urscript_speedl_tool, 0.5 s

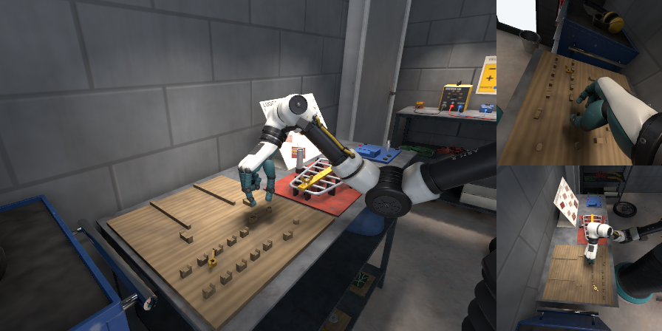R 23 300 559, 10 98 -19, -88 0 -47, 15, tips 15 25 125, 15 68 126, 6 43 74, -10 40 66, -21 39 59. Base. Camera 393, -1 36 93, 100 2 0

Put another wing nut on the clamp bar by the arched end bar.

speedl(in_tool([0.078, 0.209, 0.049, 0.03, -0.28, -0.18]), a=5)
rq_move(214)
set_thumb([0.000, 0.000, 0.000])
set_index([0.000, 0.000, 0.000])
set_middle([0.000, 0.000, 0.000])
set_ring([0.000, 0.000, 0.000])
set_little([0.000, 0.000, 0.000])
set_base([0.000, 0.000, 0.000])
